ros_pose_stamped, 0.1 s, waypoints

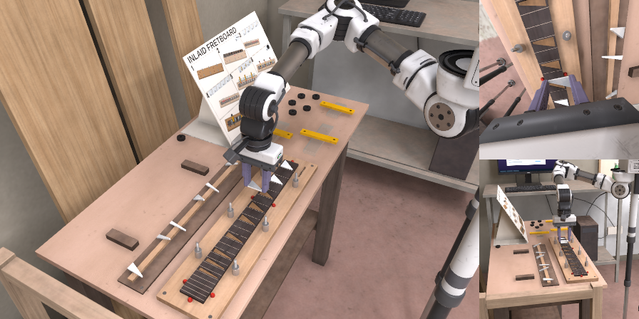R 589 246 78, 1 0 -100, 100 9 1, 38. Base. Camera 175 887 753, 46 -64 -62, -82 -57 -2
pose: {position: {x: 0.5886, y: 0.2463, z: 0.0777}, orientation: {x: 0.674, y: 0.739, z: 0.003, w: 0.001}}
gripper: {position: 0.0384}
base: {forward: 0.0000, left: 0.0000, turn_left: 0.000}

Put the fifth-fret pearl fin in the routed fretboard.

pose: {position: {x: 0.5778, y: 0.2142, z: 0.0441}, orientation: {x: 0.674, y: 0.739, z: -0.002, w: 0.001}}
gripper: {position: 0.0325}
base: {forward: -0.0002, left: -0.0004, turn_left: 0.000}
